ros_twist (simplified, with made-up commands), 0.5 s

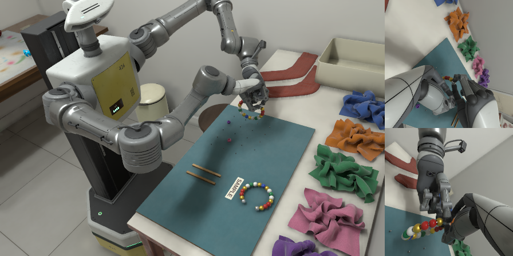R 649 130 121, 47 7 -88, 58 73 37, 0, tips 18 40 122, 19 63 123, 7 48 68, -12 46 60. L 604 138 138, 1 -100 -7, -58 -6 81, 1, tips 17 -39 134, 17 -63 135, 7 -49 68, -11 -47 60. Camera 888 -717 786, -41 64 -65, 89 45 -11

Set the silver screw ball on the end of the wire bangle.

right_twist: {linear: {x: -0.001, y: 0.000, z: 0.000}, angular: {x: 0.10, y: 0.02, z: -0.18}}
right_gripper: {position: 0.000}
right_thumb: {thumb_x: 0.000, thumb_y: 0.000, thumb_z: 0.000}
right_index: {index_x: 0.000, index_y: 0.000, index_z: 0.000}
right_middle: {middle_x: 0.000, middle_y: 0.000, middle_z: 0.000}
right_ring: {ring_x: 0.000, ring_y: 0.000, ring_z: 0.000}
left_twist: {linear: {x: 0.000, y: 0.000, z: 0.000}, angular: {x: 0.00, y: 0.00, z: 0.00}}
left_gripper: {position: 0.000}
left_thumb: {thumb_x: 0.000, thumb_y: 0.000, thumb_z: 0.000}
left_index: {index_x: 0.000, index_y: 0.000, index_z: 0.000}
left_middle: {middle_x: 0.000, middle_y: 0.000, middle_z: 0.000}
left_ring: {ring_x: 0.000, ring_y: 0.000, ring_z: 0.000}
